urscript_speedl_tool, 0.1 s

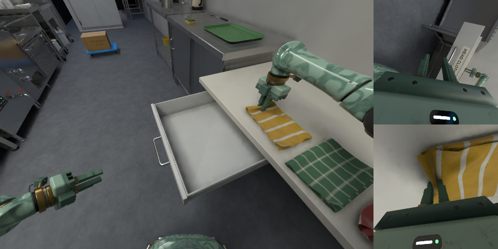R 338 379 420, 3 100 -6, 34 -7 -94, 12. L -338 491 154, 57 54 62, 37 -84 40, 32. Base. Head 0 50. Camera 1194, 0 77 64, 100 0 0

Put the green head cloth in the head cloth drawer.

speedl(in_tool([0.001, -0.001, 0.004, 0.00, 0.00, 0.00]), a=5) # right
rq_move(238) # right
speedl(in_tool([0.000, 0.000, 0.000, 0.00, 0.00, 0.00]), a=5) # left
rq_move(181) # left
set_base([0.000, 0.000, 0.00])
set_head([0.00, 0.00])
